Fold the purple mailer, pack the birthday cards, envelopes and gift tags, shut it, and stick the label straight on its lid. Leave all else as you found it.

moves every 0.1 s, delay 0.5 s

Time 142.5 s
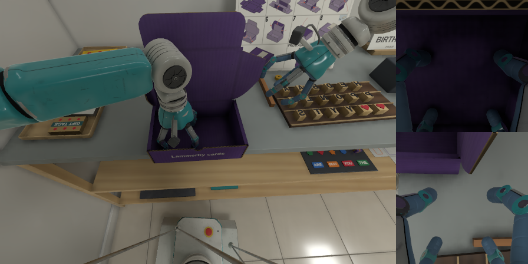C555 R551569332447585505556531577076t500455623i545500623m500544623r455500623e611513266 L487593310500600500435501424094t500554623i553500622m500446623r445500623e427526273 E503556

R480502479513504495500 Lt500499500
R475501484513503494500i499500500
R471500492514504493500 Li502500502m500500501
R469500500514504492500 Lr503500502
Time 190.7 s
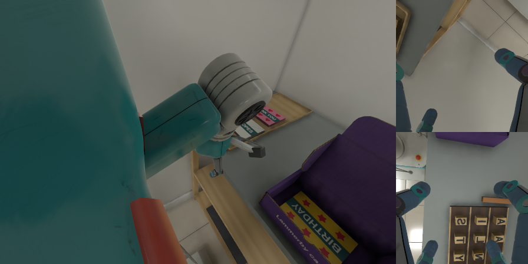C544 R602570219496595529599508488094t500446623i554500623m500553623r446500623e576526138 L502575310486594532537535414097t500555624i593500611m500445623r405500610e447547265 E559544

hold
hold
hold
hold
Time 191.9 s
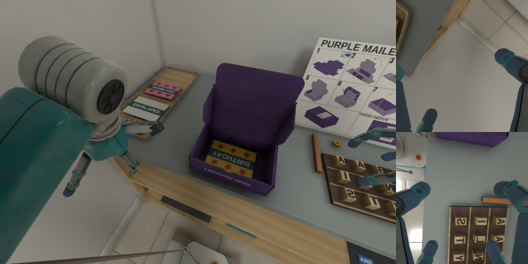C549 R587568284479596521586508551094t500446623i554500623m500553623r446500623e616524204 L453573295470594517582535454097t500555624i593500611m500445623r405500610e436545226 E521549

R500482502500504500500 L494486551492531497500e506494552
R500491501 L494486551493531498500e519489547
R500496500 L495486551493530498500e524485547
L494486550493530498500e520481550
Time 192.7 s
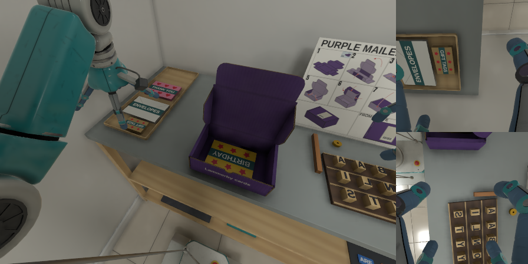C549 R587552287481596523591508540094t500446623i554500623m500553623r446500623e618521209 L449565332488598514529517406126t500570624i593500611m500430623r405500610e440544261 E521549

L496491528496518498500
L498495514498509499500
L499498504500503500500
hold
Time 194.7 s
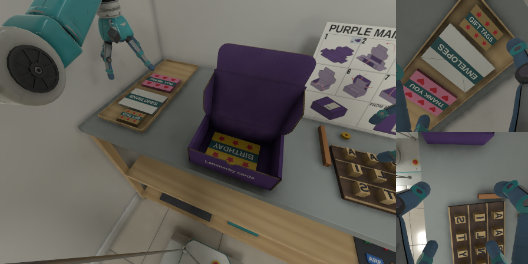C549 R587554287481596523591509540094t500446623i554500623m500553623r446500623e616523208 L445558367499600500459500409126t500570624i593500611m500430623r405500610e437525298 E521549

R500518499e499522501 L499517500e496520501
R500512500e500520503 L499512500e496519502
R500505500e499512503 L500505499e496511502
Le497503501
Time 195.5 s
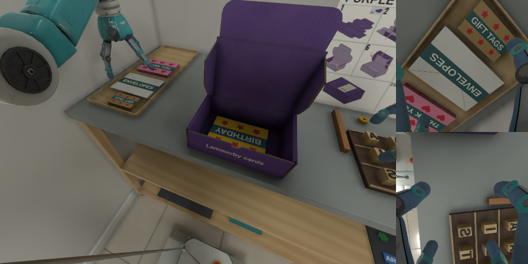C549 R587553287481596522591509540094t500446623i554500623m500553623r446500623e615523209 L445556367499600500459500409126t500570624i593500611m500430623r405500610e434524299 E521549

L498523521t500497501i502500498m500505502r499500499
L497530523500499500500t500491502i501500499m500514503r501500501
L498531518t500499500i503500497m500503501r499500499
L499526511t500493501i502500498m500511502r501500500
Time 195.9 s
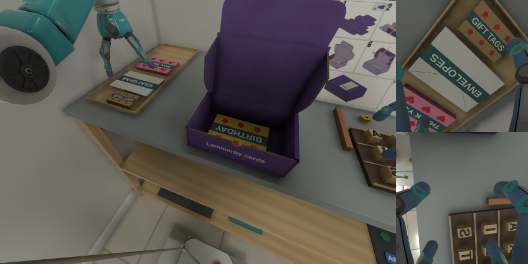C549 R587552287481596523591508540094t500446623i554500623m500553623r446500623e615523209 L445556367499600500459500409126t500570624i593500611m500430623r405500610e433524299 E521549

L499520505t500501499i504500497m500498499r498500498
L500515502t500494501i502500498m500509501r500500499
L500512500t500506498i503500497m500491497r498500498
L500510499i503500497
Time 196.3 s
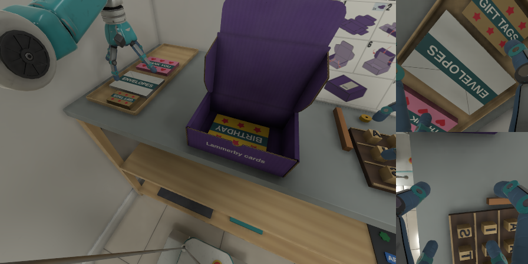C549 R587552287481596523591509540094t500446623i554500623m500553623r446500623e615523209 L444564374499600500460500409117t500566625i593500612m500435625r405500610e434520303 E521549

L500510498i502500498m500491497r498500498
L499509497t500505499
Lt500503499i502500498r498500498
Lt500501500
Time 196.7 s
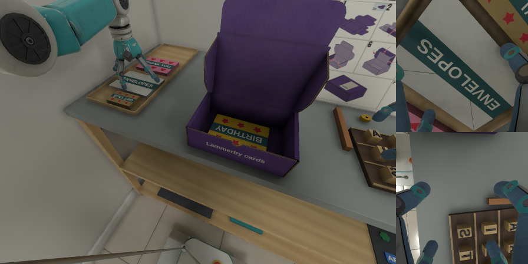C549 R587552287481596523591509540094t500446623i554500623m500553623r446500623e615523209 L444574377499600500460500408107t500562625i593500612m500441626r407500612e435517305 E521549

Lt500499500i504500497
L500499500r496500497
Lt500496500i506500495m500503500r494500494
Lt500494500i504500497m500505500
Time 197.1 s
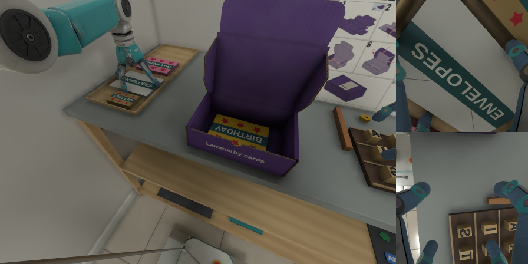C549 R587552287481596523591509540094t500446623i554500623m500553623r446500623e615523209 L444578377499600499460499408121t500568623i591500613m500433623r409500613e435517306 E521549

Lt500496500m500505500
Lt500501500m500505500
L500498500m500505500
Lt500498501m500504501
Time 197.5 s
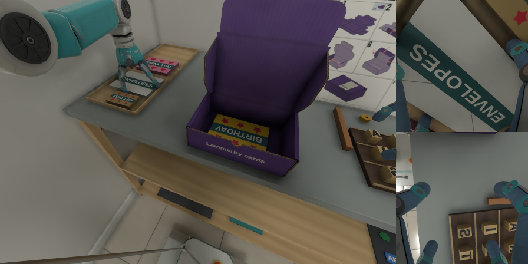C549 R587552287481596523591509540094t500446623i554500623m500553623r446500623e615523209 L444578377500600500460500408122t500568623i593500612m500433623r410500614e435517306 E521549

L500498499t500489502i497500503m500514502r498500498
Lt500481502i495500504m500525501r501500501
Lt500480502i495500504m500529500r503500503
Lt500480501i495500504m500531498r504500503
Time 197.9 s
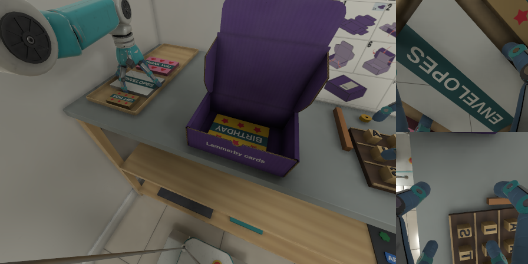C549 R587552287481596523591509540094t500446623i554500623m500553623r446500623e615523209 L444578377499600500460500408113t500564623i596500609m500438623r407500612e435517306 E521549

Lt500479501i495500504r504500503
Li495500504r504500503
Li495500504
hold
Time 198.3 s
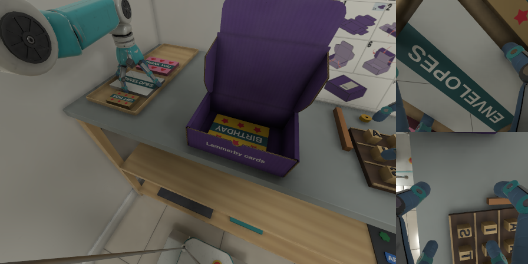C549 R587552287481596523591509540094t500446623i554500623m500553623r446500623e615523209 L444578377499600500460500408109t500563623i594500610m500441624r409500613e435517306 E521549

L499493499i495500504m500530498
L499485499
L500467499
L500450498
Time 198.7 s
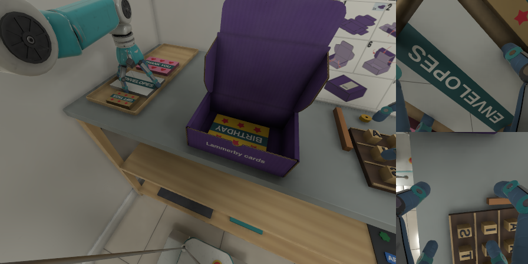C549 R587552287481596523591509540094t500446623i554500623m500553623r446500623e615523209 L444578377500600500460500408108t500563623i591500613m500441624r413500616e435517306 E521549

L503447491502500499500
L507456481503500498500
L512470466505500498500
L516480455508499497500e491533464
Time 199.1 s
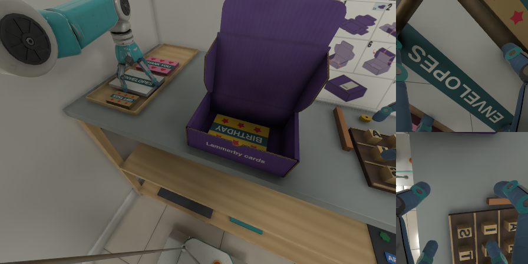C549 R587552287481596523591509540094t500446623i554500623m500553623r446500623e615523209 L444576377500600500460500408108t500563623i587500616m500441624r414500617e435517305 E521549

L519487447510499496500e470531461
L521491443510499495500e461524463
L522493441509500495500e468521463
L522493442509500495500e478518463
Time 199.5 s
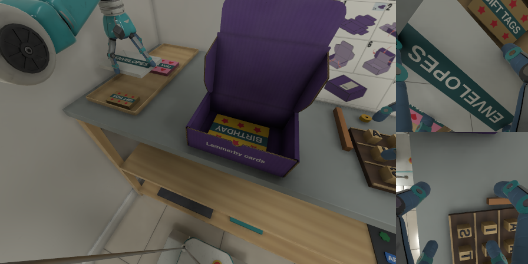C549 R587552287481596522591509540094t500446623i554500623m500553623r446500623e615523209 L446556373501600503460503408108t500563623i587500616m500441624r414500617e434520303 E521549

L523492444510499496500e487516463
L525493446510499496500e496515463
L531494453508500496500e507512471
L539495461505500497500e509506488
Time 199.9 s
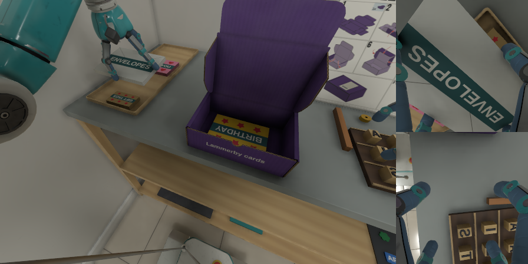C549 R587552287481596522591509540094t500446623i554500623m500553623r446500623e615523209 L454550352506598517462518409108t500563623i587500616m500441624r414500617e424533287 E521549

L548496471502500498500e507495516
L553497478e509486538
L555499482e519482544
L557499482e531483538
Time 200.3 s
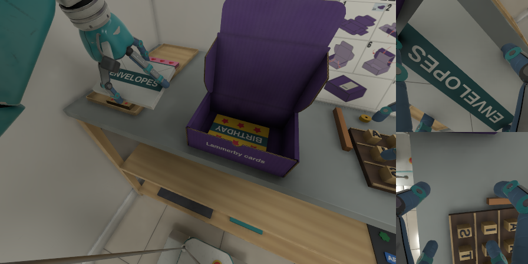C549 R587552287481596523591509540094t500446623i554500623m500553623r446500623e615523209 L464548328511594531464533413108t500563623i587500616m500441624r414500617e418540271 E521549

L558498482e541485527
L557498482e548489514
L553498483e548492503
L548499486e543493498
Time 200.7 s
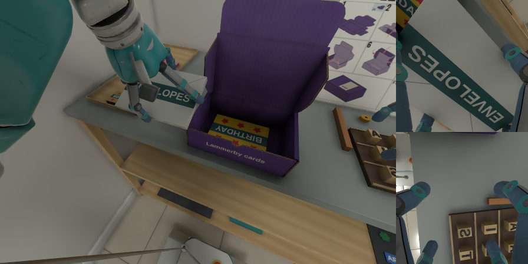C549 R587552287481596523591508540094t500446623i554500623m500553623r446500623e615523209 L484546315514592536465538415108t500563623i587500616m500441624r414500617e422539275 E521549

L535505500499500500500
L520513517
L512517528498500500500
L510519530497500501500
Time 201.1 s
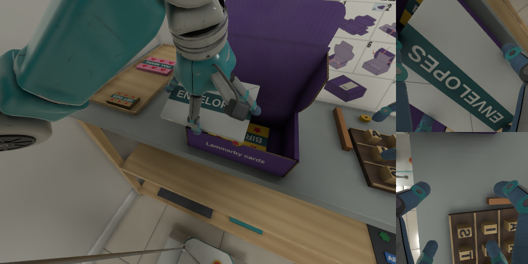C549 R587552287481596523591508540094t500446623i554500623m500553623r446500623e615523209 L508547308514593535465538414108t500563623i587500616m500441624r414500617e439533287 E521549

L507524519494500502500
L503530507490500504500
L500535501486501505500
L500537501483501506500
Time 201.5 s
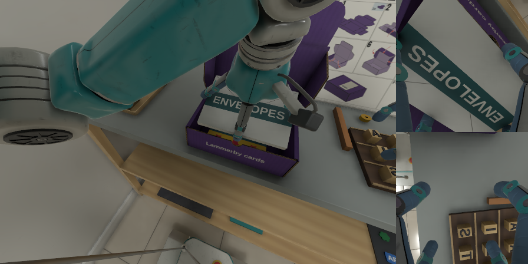C549 R587552287481596523591509540094t500446623i554500623m500553623r446500623e615523209 L524550308513593534465537414108t500563623i587500616m500441624r414500617e452530287 E521549

L500528500486500505500
L500513499492500503500
L499505499495500502500
L499504499496500502500
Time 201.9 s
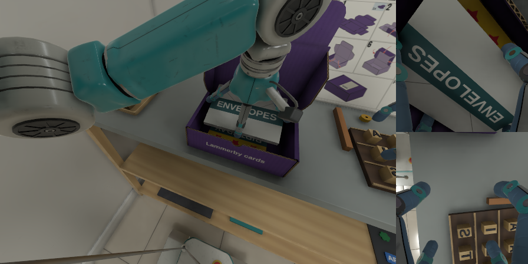C549 R587552287481596523591509540094t500446623i554500623m500553623r446500623e615523209 L527561316509596525464527411108t500563623i587500616m500441624r414500617e454528288 E521549

L500504499496500501500
L500503499497500501500
L499502499
hold
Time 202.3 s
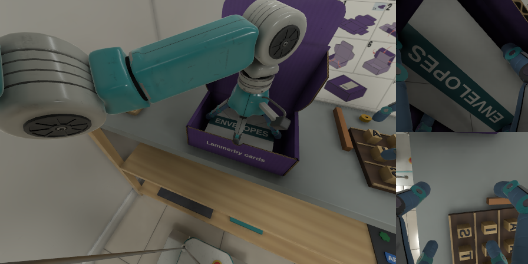C549 R587552287481596523591509540094t500446623i554500623m500553623r446500623e615523209 L527573316503600506462507408108t500563623i587500616m500441624r414500617e458527288 E521549

hold
Lt500488501i499500501m500518500r501500500
Lt500498500i499500500m500503500
Lt500501500i499500500m500499500r499500500
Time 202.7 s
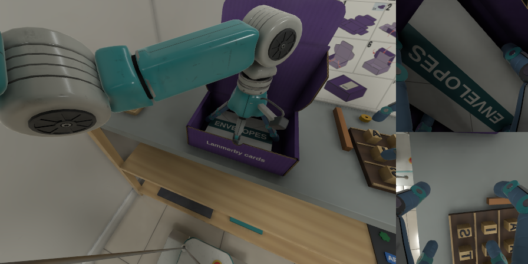C549 R587552287481596523591509540094t500446623i554500623m500553623r446500623e615523209 L527575316500600500462501407108t500563623i587500616m500441624r414500617e460526288 E521549

Lt500502500i501500500m500498500
Lt500502500m500497500
Lr501500501
Li499500501r499500499
Li501500500m500498500r501500501
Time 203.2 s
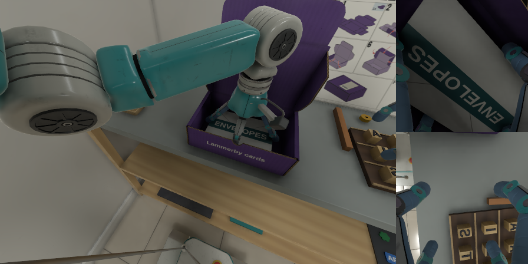C549 R587552287481596523591509540094t500446623i554500623m500553623r446500623e615523209 L527576316500600500462500408110t500564623i587500616m500440623r414500617e460526288 E521549

L500497500i499500501
L500490500
L500482500502500499500t500493500i508500493m500503499r491500492
L500473500509500496500
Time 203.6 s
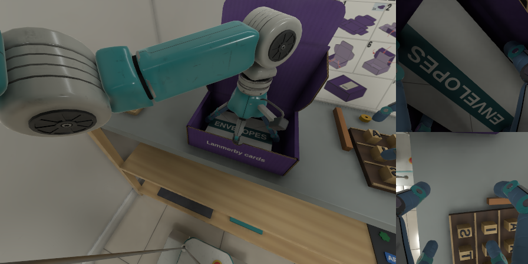C549 R587552287481596523591509540094t500446623i554500623m500553623r446500623e615523209 L527576316500600500462501407114t500566623i588500615m500438624r413500616e460526288 E521549

L500469500514500494500m500503499
L500467500516500494500t500497500m500504500
L498468496515500495500e489502503
L494471484510500496500t500497500e490504500
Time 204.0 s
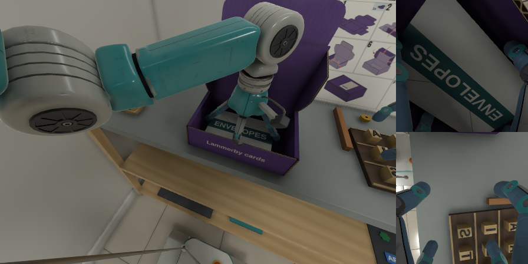C549 R587552287481596523591509540094t500446623i554500623m500553623r446500623e615523209 L527573316500600501462501407114t500566623i587500616m500438624r413500616e460526288 E521549

L490473474507500497500t500500501m500503500
L488473470506500498500t500494501i503500498m500512500r497500498
L481478477504500499500t500496500i504500496m500505500r496500496
L465488496502500499500t500489499m500511500
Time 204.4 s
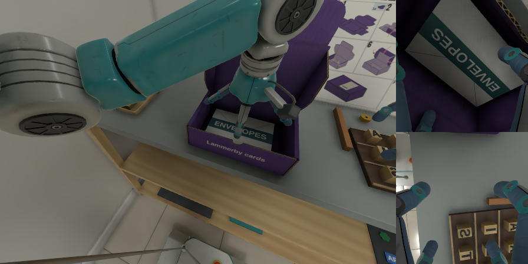C549 R587552287481596523591509540094t500446623i554500623m500553623r446500623e615523209 L527560316508597521463522410102t500559623i592500612m500443623r408500612e456527289 E521549

L450496512t500491499m500505500
L443499517t500492500m500505500
L444499517t500494500m500504500r499500500
L445499516t500503500m500505499e447498499
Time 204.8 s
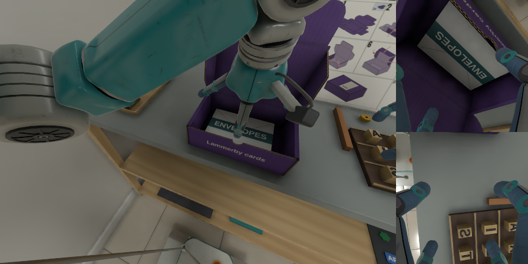C549 R587552287481596523591509540094t500446623i554500623m500553623r446500623e615523209 L523549306513594531464534413091t500555624i593500611m500450623r407500611e452530288 E521549

L444499517t500495499i498500502m500516497r502500502e443492501
L444499518t500498500i500500501m500502500r501500501e437481506
L446500519499499501500t500489499i499500502m500509499r502500502e436472508
L449502522497499502500t500499500i501500500m500494501r499500499e446473502
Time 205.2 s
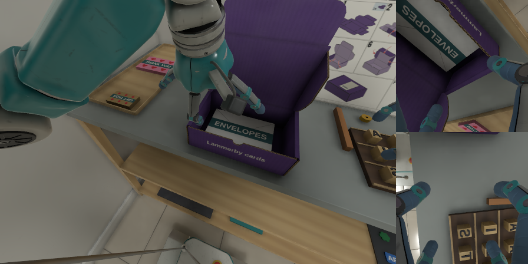C549 R587552287481596523591509540094t500446623i554500623m500553623r446500623e615523209 L502547310513594532464535413075t500544623i596500608m500456623r404500608e435533288 E521549

L452505528493500503500
L456508535489500504500t500503501
L460510540487500505500r498500498
L461511541486500506500
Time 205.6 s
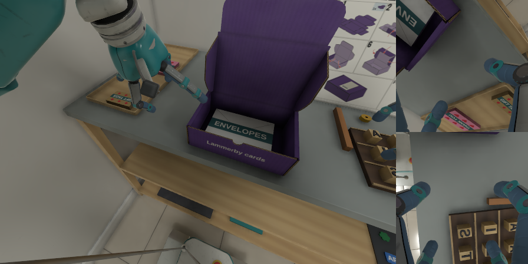C549 R587552287481596523591509540094t500446623i554500623m500553623r446500623e615523209 L478547318513594532464535413063t500541623i596500609m500465622r404500609e410529288 E521549

L464510538486500506500
L471507530489499505500
L481504520493499503500
L491502509497500502500
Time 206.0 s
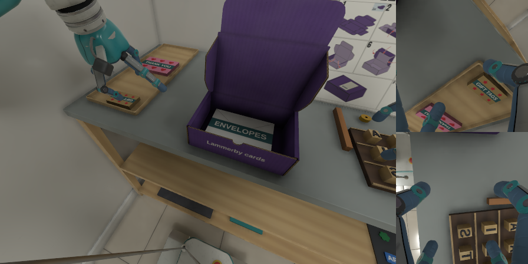C549 R587552287481596523591509540094t500446623i554500623m500553623r446500623e615523209 L457551331508598520463522410066t500540623i596500609m500461623r405500610e392519289 E521549

hold
hold
hold
hold
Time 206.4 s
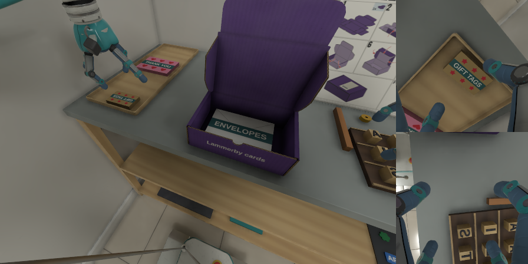C549 R587552287481596523591509540094t500446623i554500623m500553623r446500623e615523209 L443555345501600502463502407067t500540623i596500609m500460623r405500610e391512295 E521549

L499511505t500499499m500501500r499500499
L499524510t500494499i498500501m500508499
L499531510500499500500t500497500i500500499m500503500
L499531508t500494499i500500501m500508499
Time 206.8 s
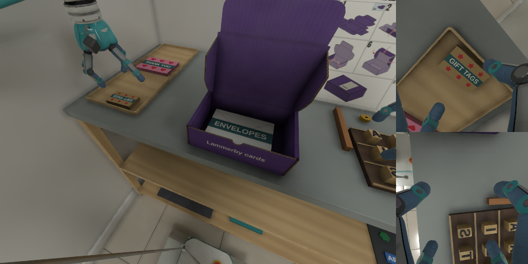C549 R587552287481596523591509540094t500446623i554500623m500553623r446500623e615523209 L442556347500600500462500407067t500540623i596500609m500460623r405500610e391511296 E521549

L499525504t500501501i501500499m500499501r497500497
L499518501501499500500
L499514500i501500500
L500512500
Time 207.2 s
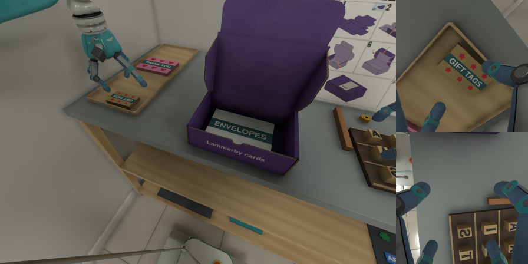C549 R587552287481596523591509540094t500446623i554500623m500553623r446500623e615523209 L442563349500600500463500407060t500537623i595500609m500464622r406500610e393512296 E521549

L500511499
L500510499
L499507499t500501500
hold
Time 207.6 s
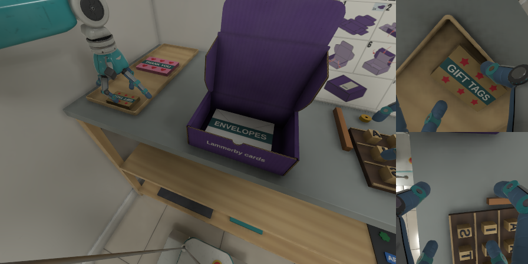C549 R587552287481596523591509540094t500446623i554500623m500553623r446500623e615523209 L441573351500600500464500407059t500537623i595500609m500464623r406500610e396516295 E521549

Lt500504500
hold
Lt500497501m500505500r498500498
L500499499t500496501
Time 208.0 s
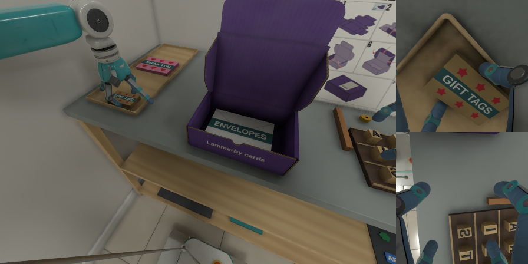C549 R587552287481596523591509540094t500446623i554500623m500553623r446500623e615523209 L442578351500600501464501407057t500534623i596500608m500464623r406500610e397517295 E521549

L500499500t500496500m500505500
Lt500499500m500502500
L501499501t500492498i498500501m500511497r499500499
Lt500485495i496500504m500520493r501500501
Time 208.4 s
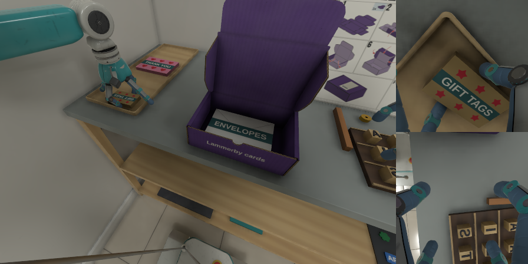C549 R587552287481596523591509540094t500446623i554500623m500553623r446500623e615523209 L441578351500600501464500407057t500535623i596500608m500464623r406500610e397518295 E521549

Lt500481493i495500504m500525490r504500503
L500498500i495500504r505500504
Lt500481493i495500504m500525490r505500504
Li495500504r506500504
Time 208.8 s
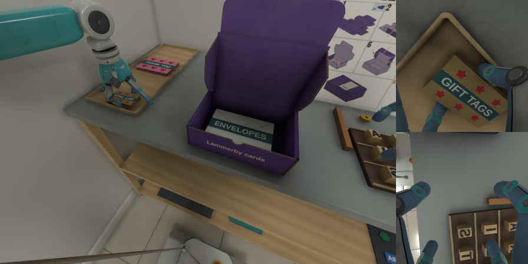C549 R587552287481596523591509540094t500446623i554500623m500553623r446500623e615523209 L441578351499600500464500407053t500533624i596500609m500467624r406500611e398518295 E521549

L500497500i494500504m500526490r504500503
L500492499
L500484499i494500503r502500501
L499475499i494500503r501500500
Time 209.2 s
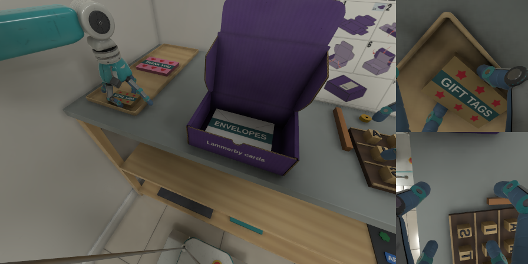C549 R587552287481596523591509540094t500446623i554500623m500553623r446500623e615523209 L442578352500600501464500407049t500531623i591500613m500468623r410500614e398518295 E521549

L499470500i494500503
L500479500i494500503r503500502
L500491499r505500503
L500498499
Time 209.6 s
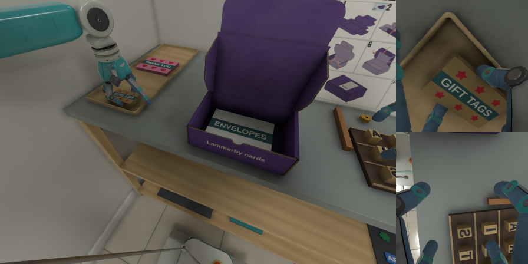C549 R587552287481596523591509540094t500446623i554500623m500553623r446500623e615523209 L442576351500600501464501407049t500531623i584500617m500468623r415500617e397517295 E521549

Lr502500501
L502498496
L515490482504501498500r501500500
L529481468508501497500
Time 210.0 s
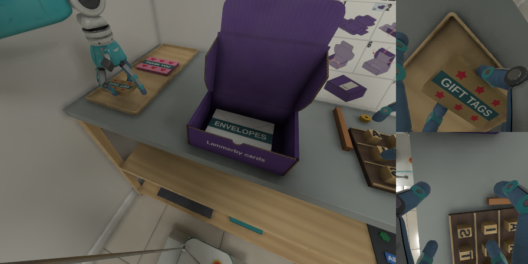C549 R587552287481596523591509540094t500446623i554500623m500553623r446500623e615523209 L442567352500600501464501407049t500531623i577500621m500468623r417500619e395514296 E521549

L536476460510501496500
L538476459510501496500r503500501
L538477460509501496500
L540479462509501496500
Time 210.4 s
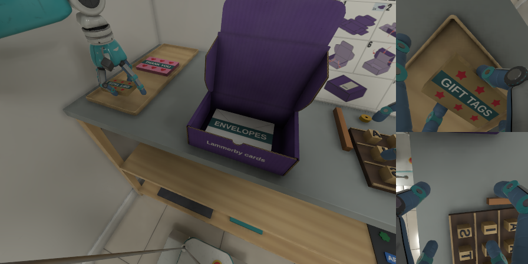C549 R587552287481596523591509540094t500446623i554500623m500553623r446500623e615523209 L443567350500600501464501407049t500531623i576500622m500468623r420500620e395514296 E521549

L543484467507501497500
L548488472504500498500e535508512
L553493478e541499522
L555497481e544492527
